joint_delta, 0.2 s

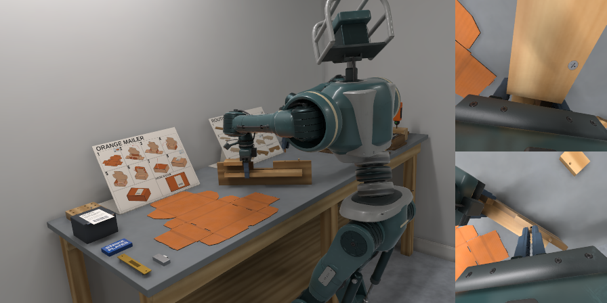R joints 98 39 -97 126 -106 88 -79, 406 -126 178, 33 -8 -94, -22 -98 1, 6. L joints 86 2 -104 58 -86 76 -89, 534 -15 62, 0 -1 -100, 56 -83 0, 58. Torso joints 414. Base. Camera -598 1180 590, 70 -67 -25, -70 -71 -8

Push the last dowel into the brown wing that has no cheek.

R478494483499467484500494 L499500500499498497499460 B500500500
